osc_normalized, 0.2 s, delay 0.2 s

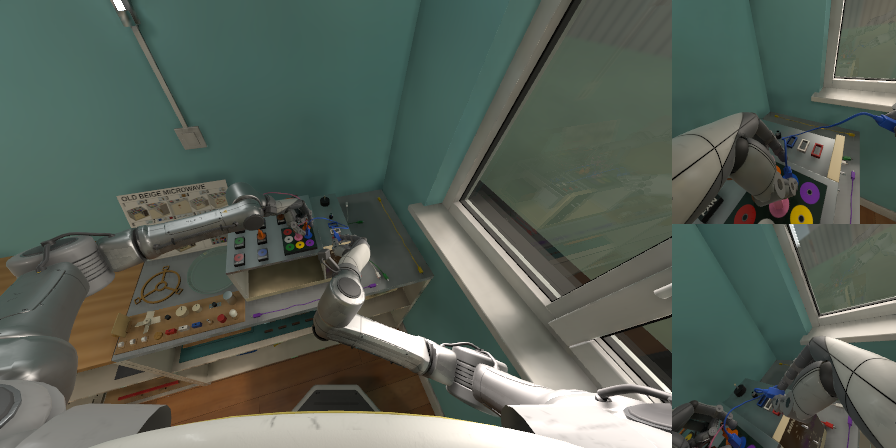R 527 -10 1115, 75 44 -50, 50 -86 0, 1, tips 16 38 134, 17 62 135, 7 48 69, -11 47 61. L 627 101 1052, -22 -43 -88, -87 49 -3, 14, tips 15 -29 134, 16 -72 135, 6 -46 85, -11 -44 74. Base. Head 0 49. Camera 134 2 1635, 66 0 -75, 0 -100 0

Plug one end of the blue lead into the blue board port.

[-0.002, -0.001, 0.001, 0.000, 0.000, 0.000, 1.00, 0.000, 0.000, 0.000, 0.000, 0.000, 0.000, 0.000, 0.000, 0.000, 0.000, 0.000, 0.000, 0.000, 0.000, 0.000, 0.000, 0.000, 0.000, 0.72, 0.000, 0.000, 0.000, 0.000, 0.000, 0.000, 0.000, 0.000, 0.000, 0.000, 0.000, 0.000, 0.000, 0.000, 0.000, 0.000, 0.000]
